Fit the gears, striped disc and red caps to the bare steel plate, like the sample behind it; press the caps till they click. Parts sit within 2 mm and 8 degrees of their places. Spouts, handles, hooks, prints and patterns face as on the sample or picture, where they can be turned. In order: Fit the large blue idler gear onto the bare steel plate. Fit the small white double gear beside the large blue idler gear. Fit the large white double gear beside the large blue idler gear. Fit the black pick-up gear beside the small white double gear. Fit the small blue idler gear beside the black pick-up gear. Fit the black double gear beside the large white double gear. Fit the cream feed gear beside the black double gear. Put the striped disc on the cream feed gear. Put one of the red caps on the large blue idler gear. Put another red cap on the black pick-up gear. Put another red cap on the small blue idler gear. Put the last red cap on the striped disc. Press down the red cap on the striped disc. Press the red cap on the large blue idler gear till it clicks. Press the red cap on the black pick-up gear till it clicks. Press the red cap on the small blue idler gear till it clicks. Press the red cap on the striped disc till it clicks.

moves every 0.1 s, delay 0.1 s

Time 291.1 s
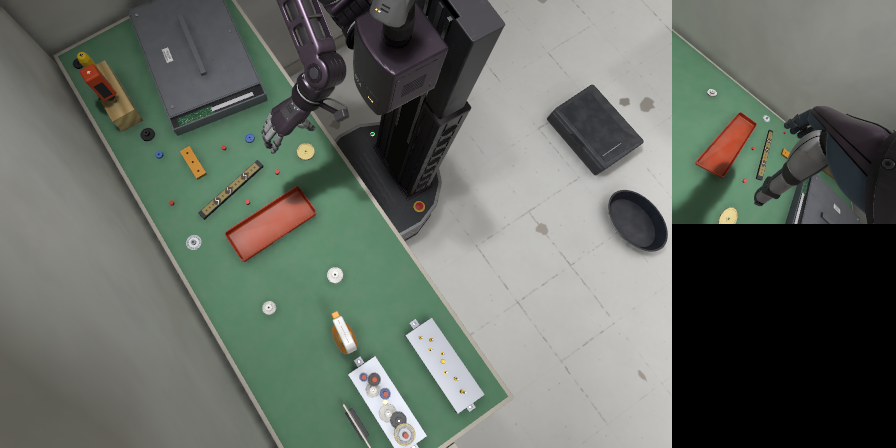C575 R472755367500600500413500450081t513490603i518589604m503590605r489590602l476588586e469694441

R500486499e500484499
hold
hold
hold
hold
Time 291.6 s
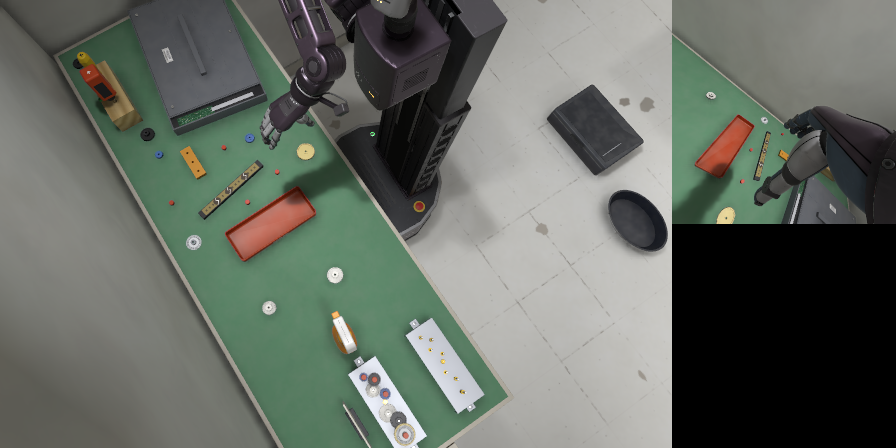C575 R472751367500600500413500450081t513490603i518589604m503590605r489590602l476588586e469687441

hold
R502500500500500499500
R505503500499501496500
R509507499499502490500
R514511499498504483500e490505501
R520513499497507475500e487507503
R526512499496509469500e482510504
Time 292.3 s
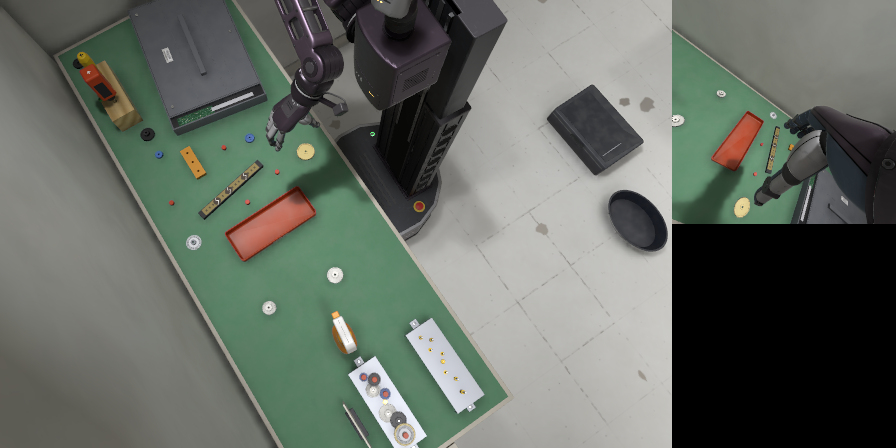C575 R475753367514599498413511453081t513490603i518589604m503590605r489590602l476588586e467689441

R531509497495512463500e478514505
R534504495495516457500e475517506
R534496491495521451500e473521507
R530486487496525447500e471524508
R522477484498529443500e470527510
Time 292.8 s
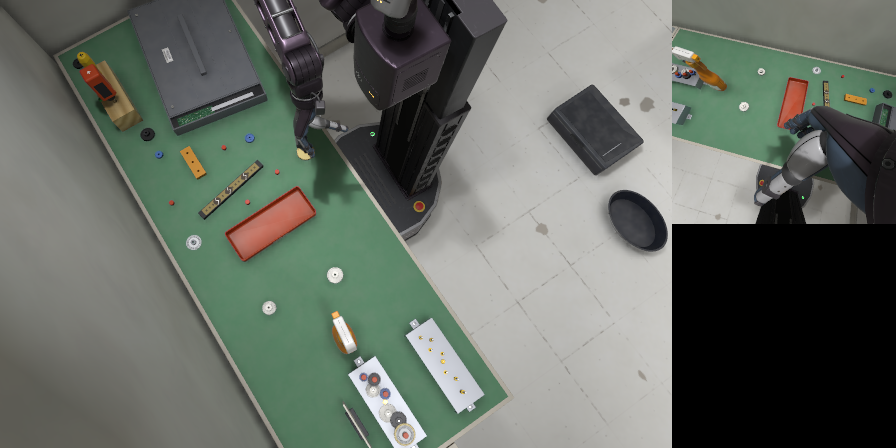C575 R493755365571567479430565470081t513490603i518589604m503590605r489590602l476588586e456696443

R509471480500533440500e470530511
R492468476503537438500e471533513
R473470475507540437500e472536514
R454479475511543437500e474538516
R437493478515545435500e476540518
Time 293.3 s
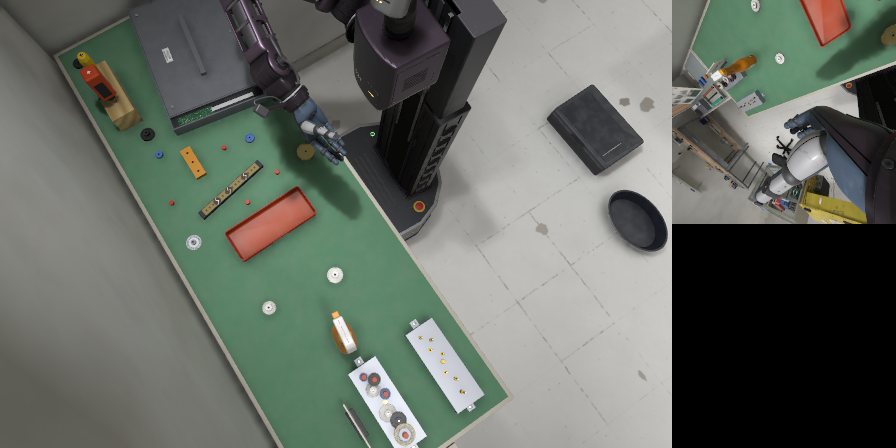C575 R494739353569484429515599492081t513490603i518589604m503590605r489590602l476588586e441711449

R426512485518546435500e480540519
R422531495522545437500
R425551506526543439500
R435565517528541441500
R449575527529539445500e492537521
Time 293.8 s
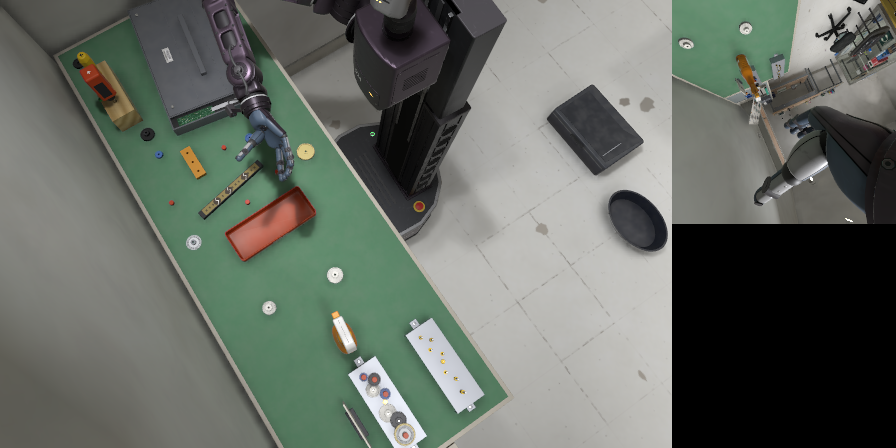C575 R453748347470493405588537470081t513490603i518589604m503590605r489590602l476588586e431731459

R465579536530536448500e495535520
R481578542530532452500e498530519
R495571545529528456500e500525519
R506561546528523460500e501522518
R514549543525519465500e503518515
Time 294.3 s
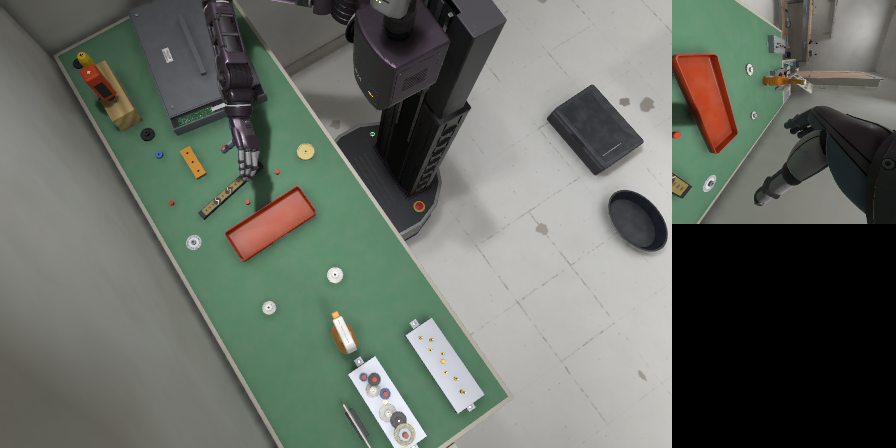C575 R436790367454575452564491424081t513490603i518589604m503590605r489590602l476588586e429748469

R518539538522516470500e502516513
R518530532519512476500e502512511
R516520526515509481500e502507508
R513515519511507486500
R509506510507504492500
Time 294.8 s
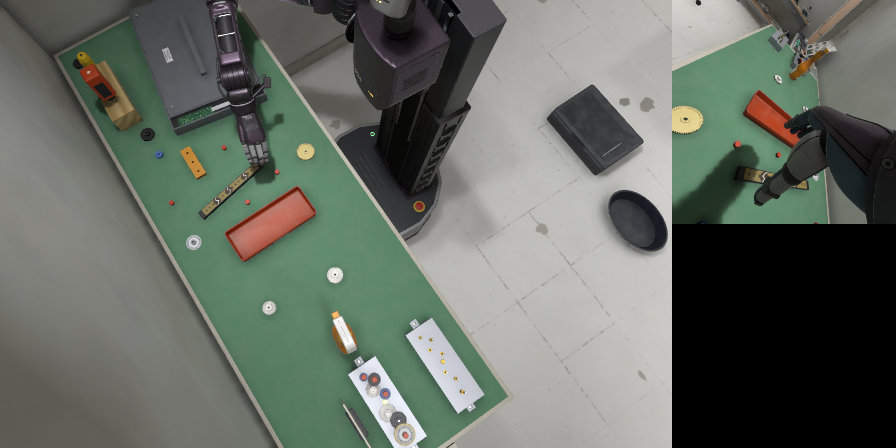C575 R445811388493600494537497407081t513490603i518589604m503590605r489590602l476588586e431755476

R505502504
hold
hold
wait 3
R501499498
hold
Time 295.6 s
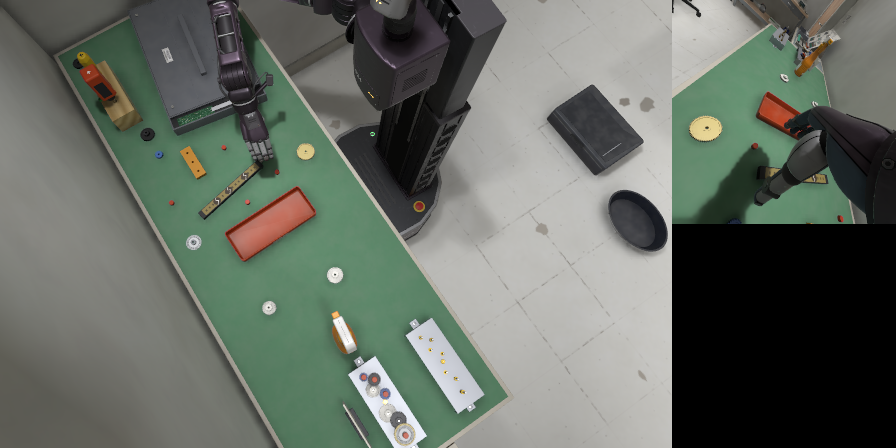C575 R447813391500600500534500406081t513490603i518589604m503590605r489590602l476588586e431756476

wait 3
Ri499500500m500490501r500495501l500499500
Ri497500500m500463490r500472499l501485506
Ri496500500m501450470r501448478l504459500
Ri496500500m502462462r502453460l506447479
Rm502483470r501474457l504462462
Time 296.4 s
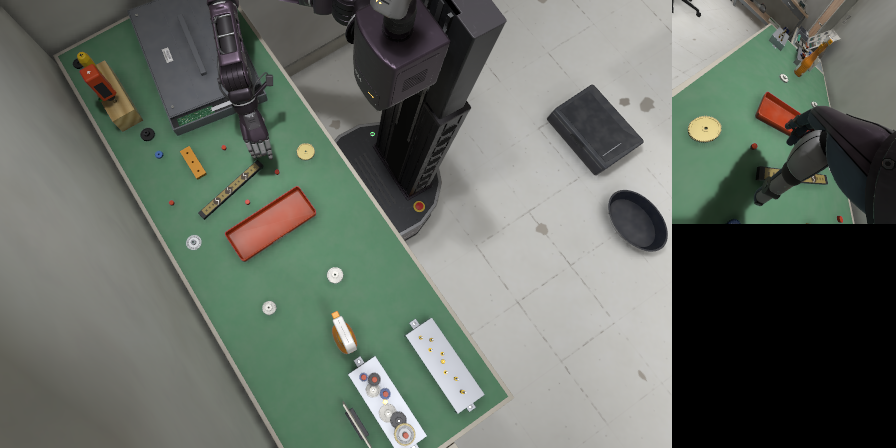C575 R447812391500600500534500406069t513490603i515589604m504554595r491560600l478570591e431756476

Rr500493475l501485465
Rm500498494r500499493l500500483
Rm500499496r500500498l501501494
R500502501t500508501i500493500r501500497
R496508505t500511497i500488494
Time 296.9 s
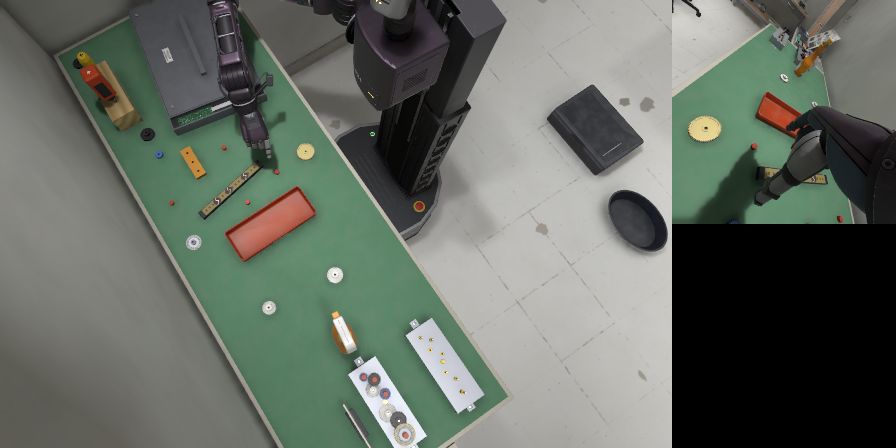C575 R447812391500600500534500406060t513489603i513588604m505536564r491533559l482533552e431756476

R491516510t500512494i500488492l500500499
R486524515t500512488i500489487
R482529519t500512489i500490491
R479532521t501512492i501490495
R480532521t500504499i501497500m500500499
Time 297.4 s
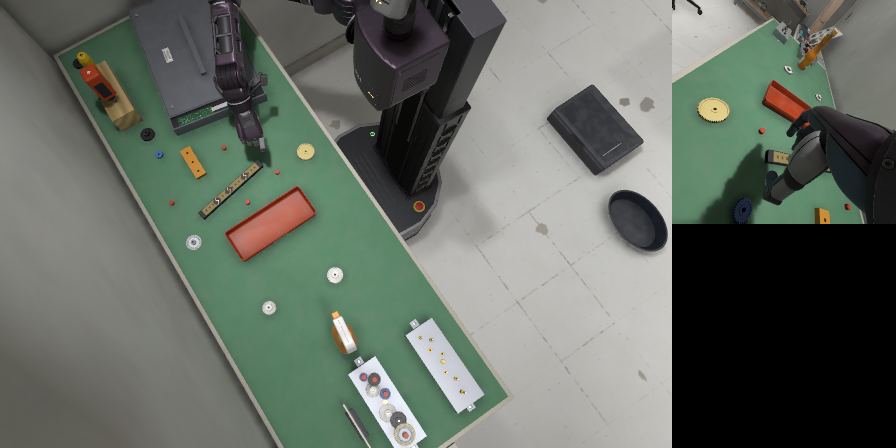C575 R441822396500600500534500406032t513508594i513569593m505536563r492533556l482533550e432761481

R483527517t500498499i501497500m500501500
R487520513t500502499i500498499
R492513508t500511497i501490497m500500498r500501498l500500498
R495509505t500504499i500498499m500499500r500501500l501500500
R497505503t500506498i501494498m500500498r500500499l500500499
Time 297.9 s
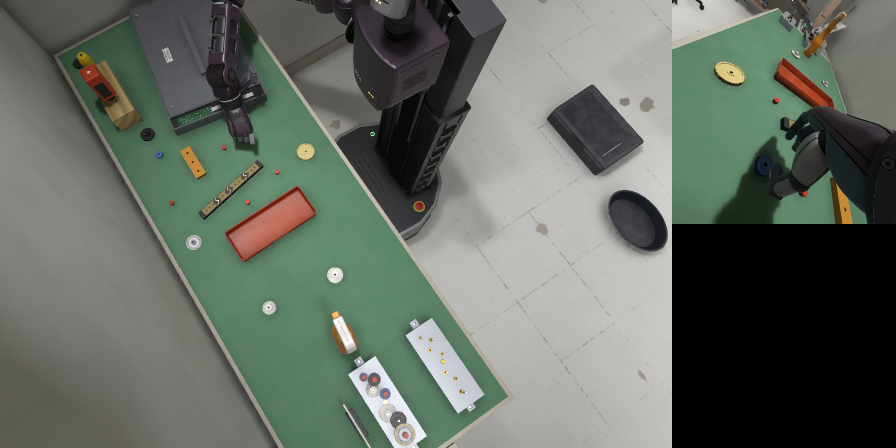C575 R433834405500600500534500406021t513515590i514561591m505537562r492534555l482533550e435767486

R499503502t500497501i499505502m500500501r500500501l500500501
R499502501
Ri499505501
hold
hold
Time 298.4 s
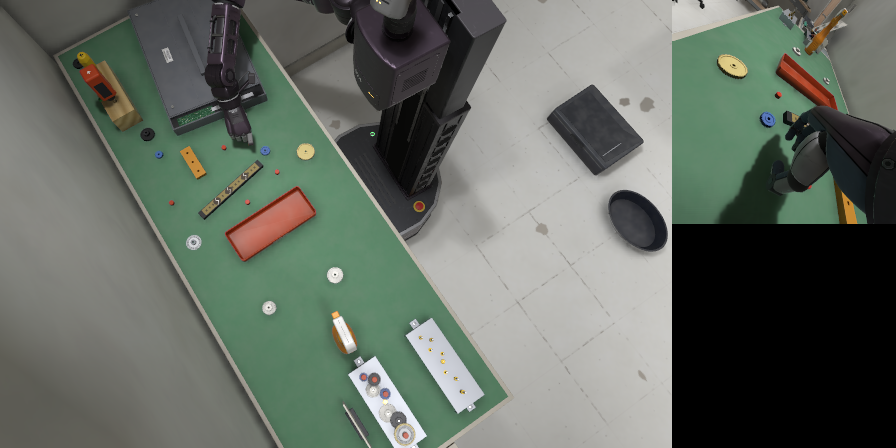C575 R431836406500600500534500406021t513517591i514562592m505537562r492534555l482533550e435768486

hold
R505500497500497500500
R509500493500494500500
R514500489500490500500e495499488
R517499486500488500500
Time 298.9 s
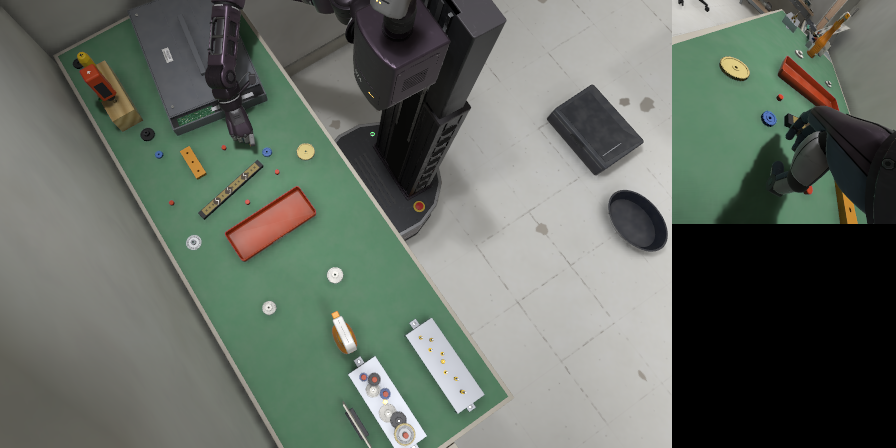C575 R433836405500600500538500407021t513516591i514563591m505537562r492534555l482533550e435768485

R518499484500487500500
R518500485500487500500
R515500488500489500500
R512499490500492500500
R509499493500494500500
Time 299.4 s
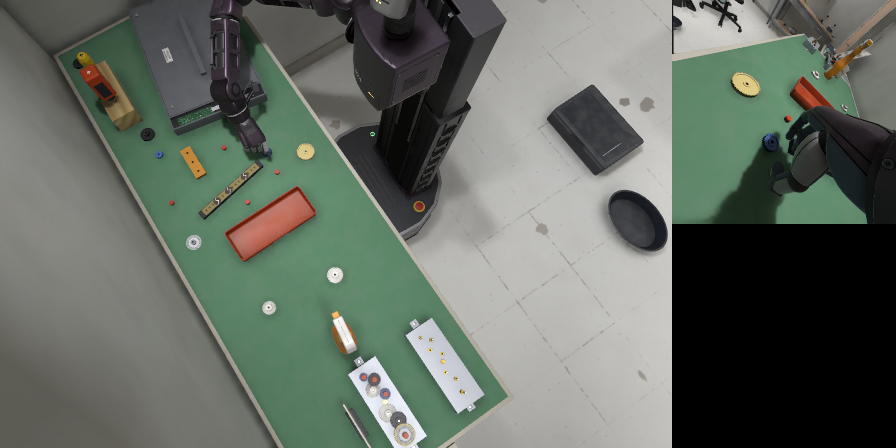C575 R441836398500600500557500418021t513516591i514563591m505537562r492534555l482533550e432769477

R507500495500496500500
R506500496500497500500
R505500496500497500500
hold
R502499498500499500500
